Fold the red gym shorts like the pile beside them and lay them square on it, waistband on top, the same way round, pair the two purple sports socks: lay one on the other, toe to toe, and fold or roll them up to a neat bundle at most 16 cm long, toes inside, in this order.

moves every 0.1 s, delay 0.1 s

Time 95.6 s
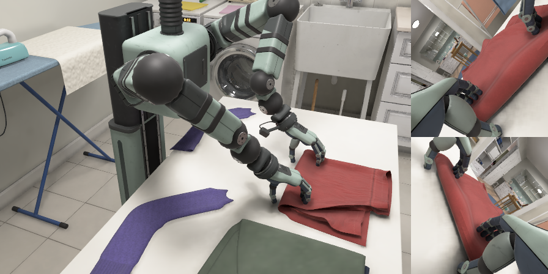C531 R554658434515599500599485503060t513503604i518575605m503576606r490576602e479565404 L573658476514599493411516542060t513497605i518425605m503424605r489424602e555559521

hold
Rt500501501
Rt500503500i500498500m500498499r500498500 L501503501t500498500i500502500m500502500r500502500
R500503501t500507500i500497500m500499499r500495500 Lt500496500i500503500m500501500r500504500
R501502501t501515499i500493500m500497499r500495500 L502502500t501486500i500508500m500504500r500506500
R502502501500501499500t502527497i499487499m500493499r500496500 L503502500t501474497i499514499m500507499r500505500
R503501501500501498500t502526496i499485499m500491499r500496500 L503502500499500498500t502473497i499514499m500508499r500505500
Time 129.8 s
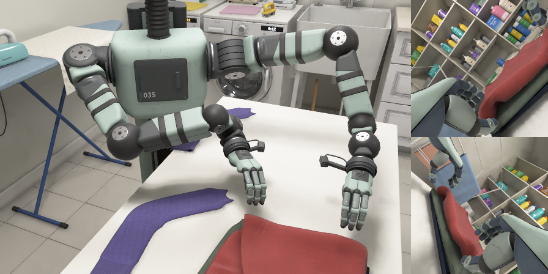C531 R527640412508583445526445421041t513512604i518566605m503566605r489567602e450621441 L573641395479582446531558576041t513487605i518434605m503434605r489433602e587573490

R492485499505497498500t500499500i500501500m500501500 L496485503506497498500t500502500i500499500m500499500r500499500
R492484499506496498500 L495483503506497498500i500499500
R490484499506496498500t500498500i500502500m500502500 L493482502506497498500i500499500m500499500r500498500
R490483499506496498500r500501500e492513503 L492481502507497498500t500501500i500498500m500499500
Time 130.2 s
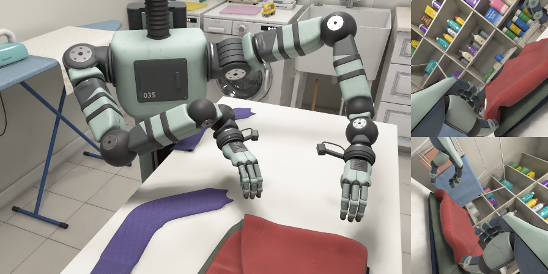C531 R524634411513587452528451418043t513511604i518567605m503567605r489568602e446626442 L572635396483586453529550581044t513489605i518433605m503433605r489432602e585564492

R489483499506496499500e493514505 L492481502508497498500t500501500m500498500
R489482498506495501500t500499500i500501500m500501500r500502500e498515509 L491480502508496498500t500501500r500499500
R489483498505496502500t500499500e503514511 L490481502508496498500t500501500i500499500
R493489499503497502500e499509505 L493487502505497498500
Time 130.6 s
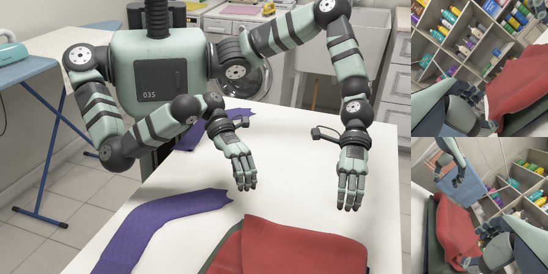C531 R520628410515591461534459416046t512510604i518569605m503569605r489569602e445632446 L568627397488592462526540588046t513490605i518431605m503431605r489431602e579553493

Re492503497 L497495501502499499500
Re488499493
Re487498492
hold
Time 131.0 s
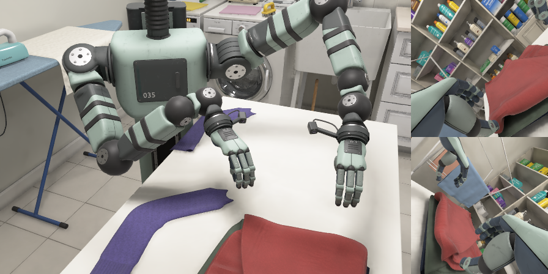C531 R519627410515592463535460416047t512510604i518569605m503569605r489570602e441633444 L568627397489593464525538589047t513490605i518431605m503431605r489431602e577551493

R498500501e490498494
Re489496493
hold
Re493495494
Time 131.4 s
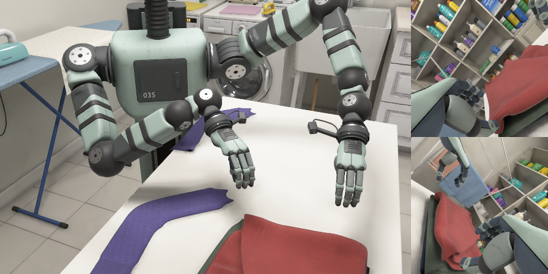C531 R519627410515592462535460416047t512510604i518569605m503569605r489570602e438632442 L568626397489593464525538589047t513490605i518431605m503431605r489431602e578551493

hold
R498499501e495494494
R497497501t500499500i500501500m500501500e497496497 L497496501501500500500t500501500i500499500m500499500r501499500
R493491499503498501500e502505504 L492489500504498499500
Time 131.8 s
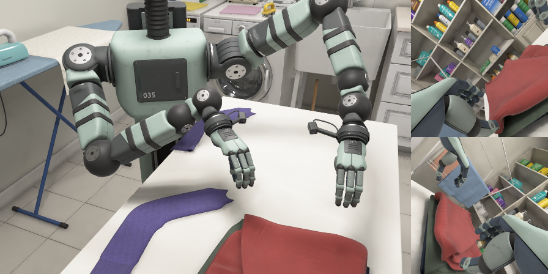C531 R519627410515591462536460416047t512509604i518569605m503569605r489570602e436630440 L568626397489593465525537589047t513490605i518431605m503431605r489431602e577551493

R489485497505496502500t500498500i500502500m500502500r501502500e508513511 L487482500507496498500t500502500i500498500m500498500r500498500
R487484497506495503500 L484480500509496497500i500499500
R486484496505496503500 L483480500509496498500t500502500i500499500r500498500
R488484496505496503500r500501500 L483481499509496498500i500499500
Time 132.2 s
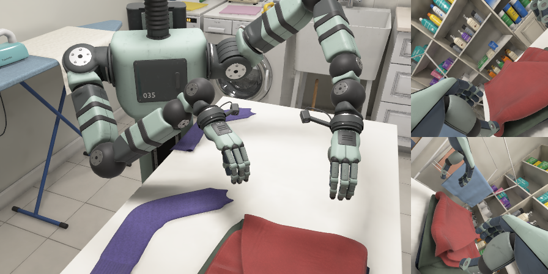C531 R514621409513595471542468415050t512508604i518571605m503571605r490571602e440635445 L562619397493597475521526594050t512492605i518429605m503429605r489429602e569542492

R488485496505496503500t500499500i499502500m501501500 L484482498508496498500m500499500
R488486496505496502500 L483482498507496498500t500501500i500499500r500499500
R489489497504497502500t500499500i500501500m500501500r500501500 L484485499506497499500
R493493499 L490490500504499499500
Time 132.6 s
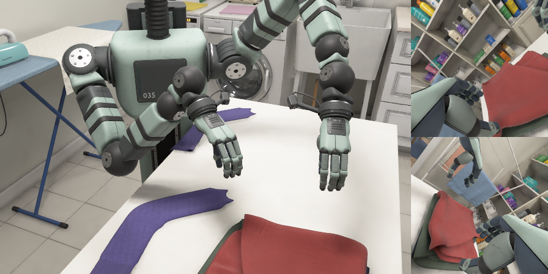C531 R510616407512597479548476416052t512507604i517572605m504572605r490572602e446636449 L556613396496599485517515597052t512493605i518428605m503428605r490428602e560535490

Re498497497
R499499500500500500500t500499500m500501500 L498498500t500501500i500499500m500499500
R495496499501499501500e500496497 L493494499502499500500
R491492497503498501500t500499500i500501500m500501500r500501500e504495499 L487489499505497499500t500501500i500499500r500499500
